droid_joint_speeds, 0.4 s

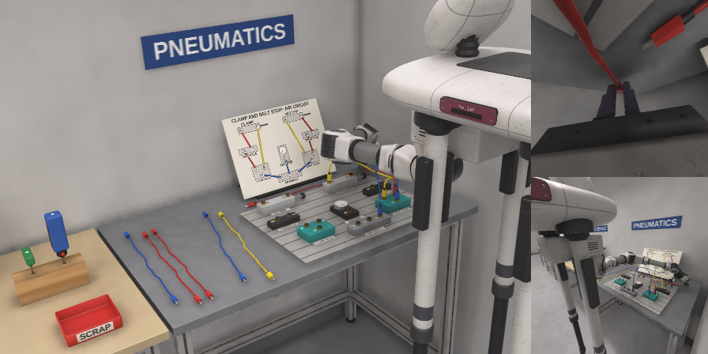R joints -13 87 103 75 117 41 -43, 914 -335 34, 55 -39 -74, 58 82 0, 14. Torso joints 678. Base. Camera -708 1072 892, 79 -47 -39, -53 -85 -6

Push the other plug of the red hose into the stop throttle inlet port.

[-0.02, 0.06, -0.04, 0.00, -0.20, 0.07, 0.18, 1.00, 0.000, 0.000, 0.000, 0.000]
